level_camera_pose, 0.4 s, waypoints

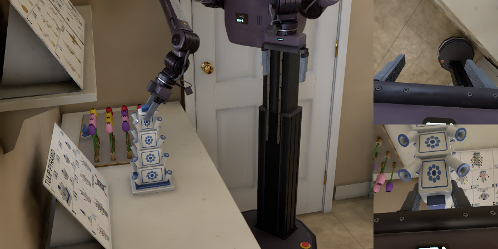R -166 578 1446, -55 83 -12, 20 0 -98, 50. L 264 399 1266, 0 100 0, -74 0 67, 110. Base. Camera 852, -2 40 92, 100 5 0
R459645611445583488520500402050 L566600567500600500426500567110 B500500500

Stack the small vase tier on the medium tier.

R458645611445583488520500402070
